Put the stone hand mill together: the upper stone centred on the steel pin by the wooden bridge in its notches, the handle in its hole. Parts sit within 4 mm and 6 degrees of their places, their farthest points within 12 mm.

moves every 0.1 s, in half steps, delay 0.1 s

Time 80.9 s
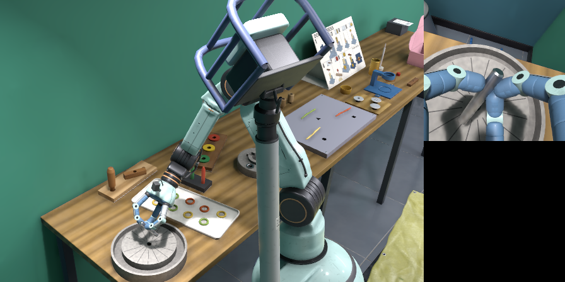C533 R458750522452556432431524569007t500481633i506505631m494504632e527638546

R504500498489488533500
R504500498491490533500
R504502496491490533500
R504502498491492533500
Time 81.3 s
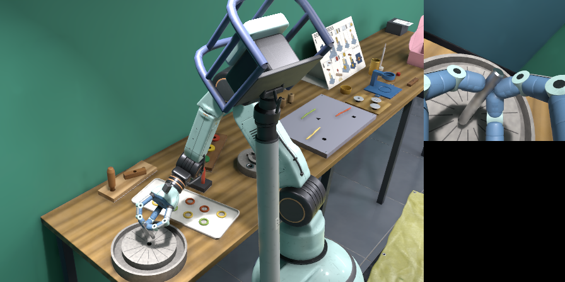C533 R459749521446538425422511561007t500481633i506505631m494504632e522643552

R502502498493494527500
R502502498494496519500
R502502498497498510500
R502500500
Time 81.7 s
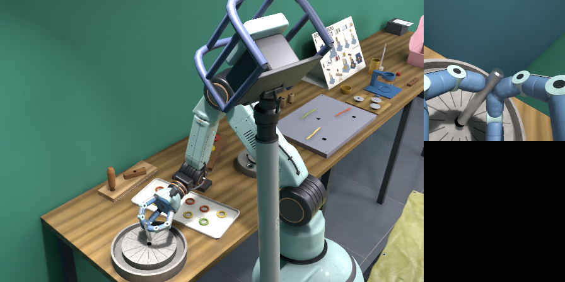C533 R459749521444524421419499558007t500481633i506505631m494504632e517650558

hold
hold
R500508498494498505500
R500516498491498509500
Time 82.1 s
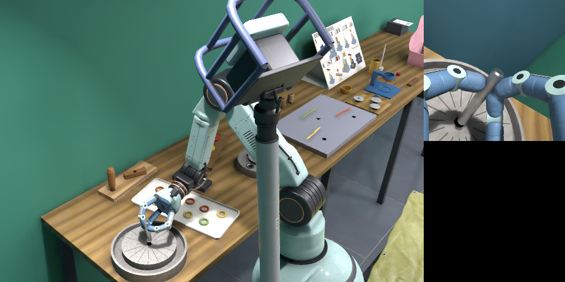C533 R460749521443523421418499558007t500481633i506505631m494504632e516650558

R498512500495500507500
hold
hold
R502502498
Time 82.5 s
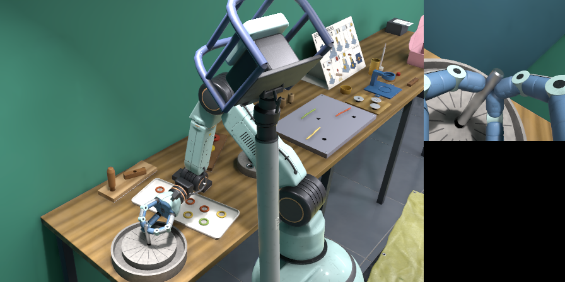C533 R459751520443518420418497558007t500481633i506505631m494504632e513655561

R500506500498500500500
R500506500
R500506500
R500504500504500500500
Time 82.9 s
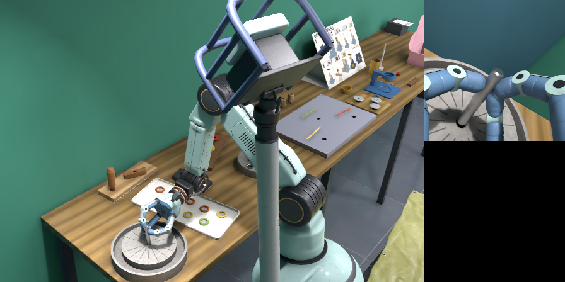C533 R459752520443517420418498558007t500481633i506505631m494504632e512656561

R500504502508500495500
R502502504513500491500
R505502506517500488500
R507500509521500486500
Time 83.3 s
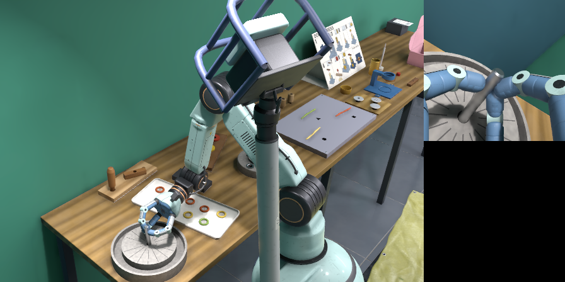C533 R460753521444526421418497557007t500481633i506505631m494504632e514654560

R507500509521500484500
R505502508t500505497
R502502504504500498500
hold
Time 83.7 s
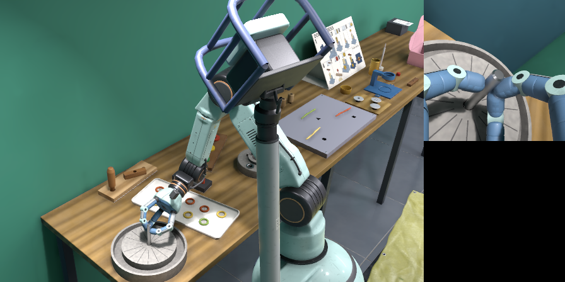C533 R461753522447538425418498557007t500481633i506504631m494505632e519647556

hold
R500508500t500506497i495496496m505495495
R500514500t500508496i492494494m509494493
R498518500t500509495i491494493m509493492
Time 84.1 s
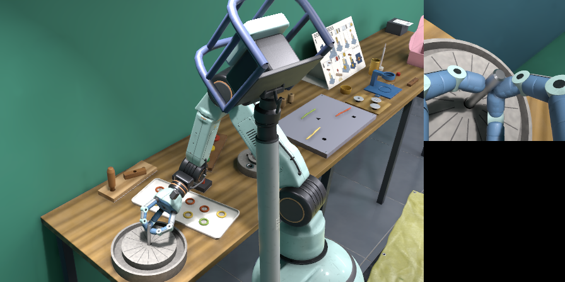C533 R461754522447539425418497557007t500482632i506505631m494505632e519647556

R498518498
hold
R498504500
hold
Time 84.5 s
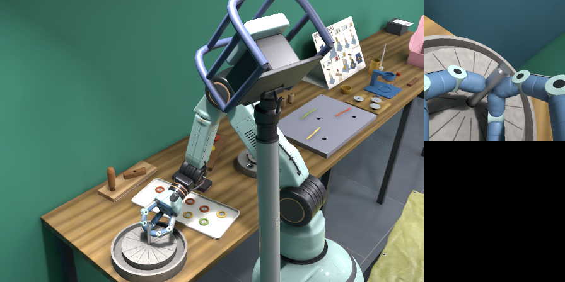C533 R461756522447539425418498557006t500482632i507504631m495505632e517649557

hold
R498502502t500511494i489493490m510491490
Ri488492490m511491490
R498504502m511491489
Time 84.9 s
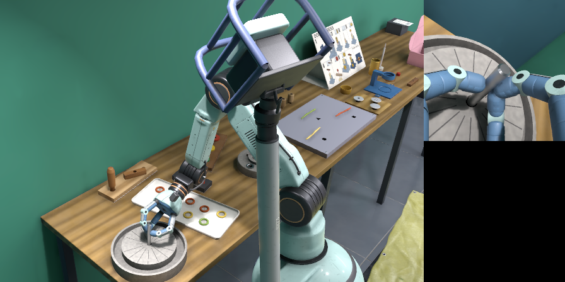C533 R461756522447539425418498557006t500482632i506504631m495505632e518649557

R498508502
R498512502
R498514500
R496512500502500500500
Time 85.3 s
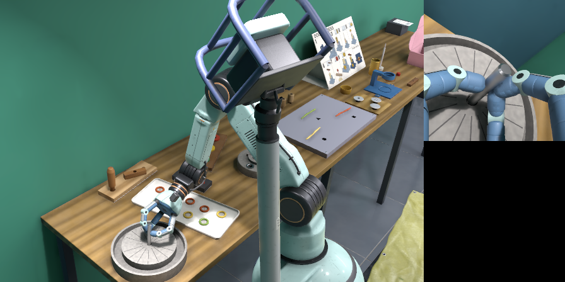C533 R461757523447538425418498557006t500482632i507504631m495505632e517649557

hold
hold
R498504500t500509495i490494492m508493492
R498500500t500503499i496498498m503497498
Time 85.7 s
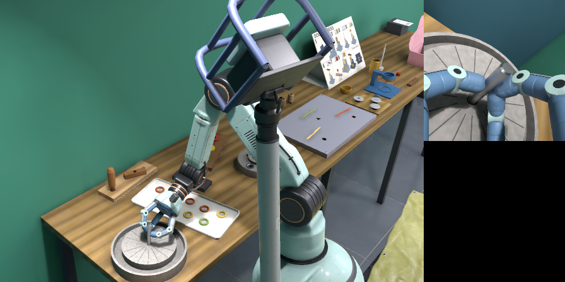C533 R461757523447539425418498557006t500482632i507504631m495505632e517650557

Rt500499500i501500500m499500500
Rt500497500i503502500m497502500
Rt500494500i505503500m496503500
Rt500486501i514508500m485508500
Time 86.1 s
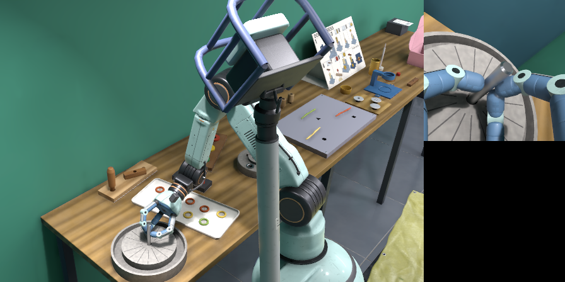C533 R461757523447539425418497557010t500480632i508505632m493506632e517649557

Rt500489501i513507501m485507500
R502498500t500498500
R507496507t500504499
R511492515i502501500
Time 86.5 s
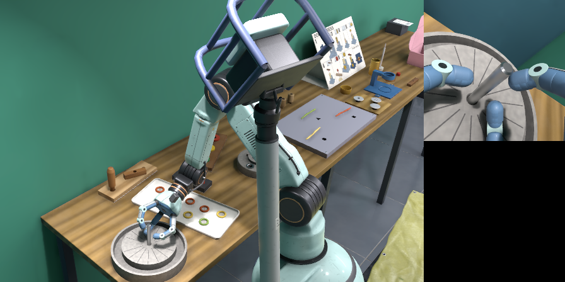C533 R461757523447539425418497557036t500470633i521512632m479513632e517649557

R516484525
R523474530t500501500i501500500
R523462530
R519450526
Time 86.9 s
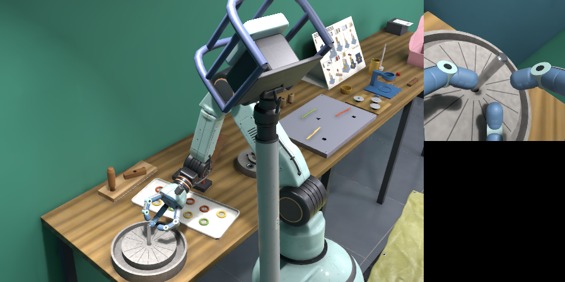C533 R465752529447539425418497557036t500474632i522513632m478513632e522647558

R512440517
R507438511
R505460506
hold
